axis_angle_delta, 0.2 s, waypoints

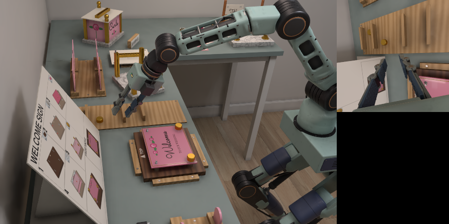R 723 -80 91, 44 -21 -87, -89 -19 -41, 38. Base. Camera 823 893 761, -21 -80 -57, -97 21 6

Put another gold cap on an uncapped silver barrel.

position: 3.4 -4.1 -1.6; rotation: -0.52 0.09 0.85 47.0
base: 0.0 0.0 0.0
